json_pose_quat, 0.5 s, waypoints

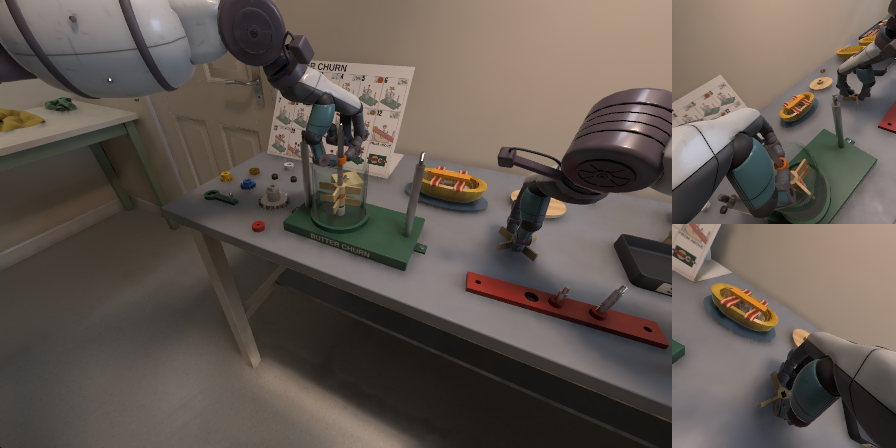R 773 -93 40, 0 0 -100, 100 -6 0, 26, tips 21 35 153, 33 81 154, 9 80 155. L 696 249 149, -4 -13 -99, -94 34 0, 9, tips 24 -36 133, 26 -76 135, 9 -55 82. Base. Camera 261 39 371, 71 36 -61, 45 -89 0
{"right": {"position": [0.773, -0.093, 0.040], "rotation": [0.001, 0.728, 0.685, -0.002], "gripper": 0.026, "thumb": [0.021, 0.035, 0.153], "index": [0.033, 0.081, 0.154], "middle": [0.009, 0.080, 0.155]}, "left": {"position": [0.696, 0.249, 0.149], "rotation": [0.056, 0.575, -0.815, 0.042], "gripper": 0.009, "thumb": [0.024, -0.036, 0.133], "index": [0.026, -0.076, 0.135], "middle": [0.009, -0.055, 0.082]}, "base": [0.000, 0.000, 0.000]}

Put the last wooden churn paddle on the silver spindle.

{"right": {"position": [0.783, -0.033, 0.131], "rotation": [0.001, 0.674, 0.738, -0.001], "gripper": 0.011, "thumb": [0.023, 0.048, 0.150], "index": [0.033, 0.075, 0.153], "middle": [0.008, 0.073, 0.152]}, "left": {"position": [0.696, 0.249, 0.155], "gripper": 0.023, "thumb": [0.024, -0.027, 0.133], "index": [0.025, -0.087, 0.135], "middle": [0.009, -0.055, 0.088]}}
